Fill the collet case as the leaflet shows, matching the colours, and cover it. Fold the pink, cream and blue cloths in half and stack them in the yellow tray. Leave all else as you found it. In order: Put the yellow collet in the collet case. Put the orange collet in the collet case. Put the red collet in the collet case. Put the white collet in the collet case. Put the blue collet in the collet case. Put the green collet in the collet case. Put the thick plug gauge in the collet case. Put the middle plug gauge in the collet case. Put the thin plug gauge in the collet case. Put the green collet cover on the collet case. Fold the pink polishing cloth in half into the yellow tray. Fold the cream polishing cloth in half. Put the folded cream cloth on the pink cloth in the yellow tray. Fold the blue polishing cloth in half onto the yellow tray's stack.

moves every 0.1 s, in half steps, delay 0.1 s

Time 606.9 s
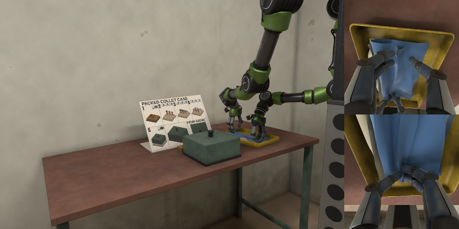C511 R618609595500600500583500556000t500493644i512509646m488509646e703536558 L597605638500600500584500554028t500523645i512478647m488478647e598524547

hold
L504500493t500499500i500501500m500501500
L509500489501500502500t500499500
L512502484t500496499i500503499m500503499
L514504483t500498500i500502500m500502500
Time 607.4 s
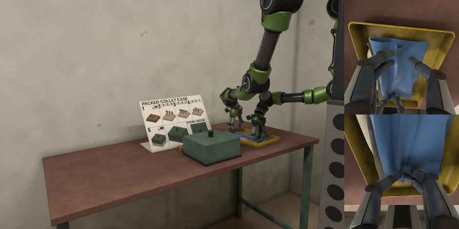C511 R618609595500600500583500556000t500493644i512509646m488509646e703536558 L598605637500600500584500554027t500523645i512479647m488479647e598525546

L512508484t500497499i500502499m500503499
L512512484t500501500i500499500m500499500
L507514488499500498500t500501500i500500501m500499500
L504516493501500498500t500501501i500500501
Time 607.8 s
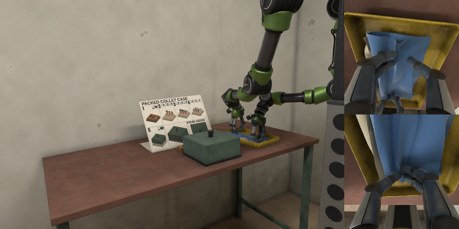C511 R618609595500600500583500556000t500493644i512509646m488509646e703536558 L600606635499600500584500554023t500521645i512480646m488480646e599526544

L503514495
L501512496501500498500t500498500i500502499m500502500
L499506496t500497499i500503499
L497502497t500497500i500504500m500503500
